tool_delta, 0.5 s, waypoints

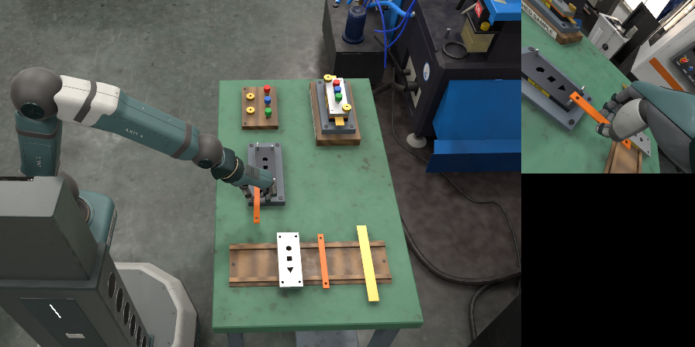R -1 1083 741, 0 100 0, 100 0 3, 12, tips 15 32 124, 23 59 125, 7 59 125. Base. Camera 1171, 1 80 60, 100 -1 0

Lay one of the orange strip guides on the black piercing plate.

R500500500500500500488t500505498i500498499m500498499 B611500500
